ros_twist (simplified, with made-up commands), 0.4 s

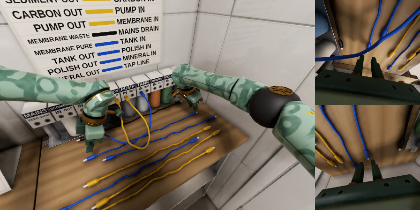R 697 -223 66, 17 -38 -91, 91 41 -1, 21. L 499 209 82, -10 37 -92, -93 -37 -5, 21. Base. Head -5 39. Camera 202 -7 489, 77 -6 -63, -8 -100 0

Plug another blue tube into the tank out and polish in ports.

right_twist: {linear: {x: -0.001, y: 0.001, z: -0.013}, angular: {x: -0.02, y: -0.01, z: -0.01}}
right_gripper: {position: 0.021}
left_twist: {linear: {x: -0.002, y: 0.001, z: -0.039}, angular: {x: 0.01, y: 0.01, z: 0.06}}
left_gripper: {position: 0.021}
cmd_vel: {linear: {x: 0.000, y: 0.000}, angular: {z: 0.000}}
head: {pan: 0.00, tilt: 0.00}
